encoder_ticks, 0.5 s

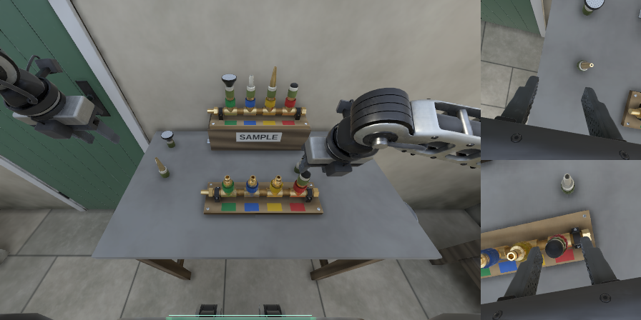R joints 75 57 -78 135 -115 91 75, 378 -185 165, 34 0 -94, 1 -100 0, 48. L joints 104 79 -97 120 -97 79 41, 425 340 222, 34 0 -94, 0 -100 0, 54. Torso joints 474. Base. Head 0 49. Camera 118 0 494, 66 0 -75, 0 -100 0
2900,2696,1166,3586,736,3080,2906,48,3233,2951,941,3409,941,2949,2513,54,474,0,0,2048,2048,2606

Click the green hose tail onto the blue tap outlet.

2869,2773,1180,3368,843,2880,2325,48,3233,2951,941,3409,941,2949,2512,54,474,0,0,2048,2047,2605
